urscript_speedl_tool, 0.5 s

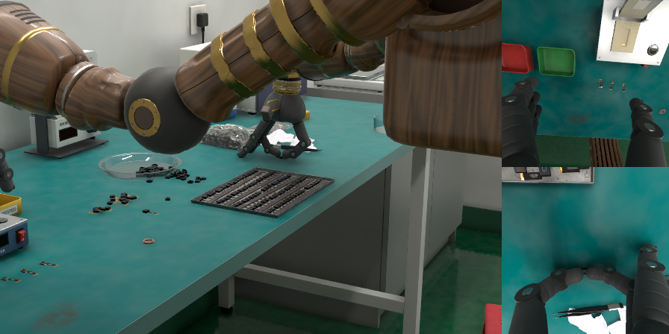R 66 480 1755, -6 100 3, -91 -7 42, 3, tips 0 -12 129, 23 84 143, 0 9 131, -23 84 143. L -384 348 1074, 0 100 0, 48 0 88, 126, tips 0 76 145, 23 -74 147, 0 -74 147, -23 -74 147. Camera 485, 0 28 96, 100 0 0

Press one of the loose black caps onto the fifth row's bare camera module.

speedl(in_tool([0.026, -0.026, -0.040, 0.00, 0.00, 0.01]), a=5) # right
rq_move(255) # right
set_thumb([0.000, 0.000, 0.000]) # right
set_index([0.000, -0.011, 0.007]) # right
set_middle([0.000, 0.000, 0.000]) # right
set_ring([0.000, -0.011, 0.007]) # right
speedl(in_tool([0.005, 0.009, 0.000, 0.00, 0.00, 0.01]), a=5) # left
rq_move(0) # left
set_thumb([0.000, 0.000, 0.000]) # left
set_index([0.000, 0.000, 0.000]) # left
set_middle([0.000, 0.000, 0.000]) # left
set_ring([0.000, 0.000, 0.000]) # left
